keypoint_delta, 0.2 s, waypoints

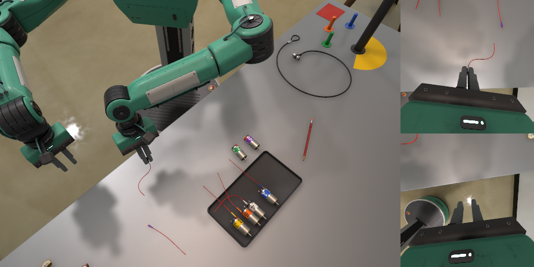R -376 712 319, 13 99 -10, -69 2 -73, 20. L -159 737 347, 18 95 -26, -82 1 -57, 4. Camera 814, 0 86 51, 100 0 0

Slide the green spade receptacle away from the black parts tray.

R478499489486503504480502510 L469522499503501502495501496
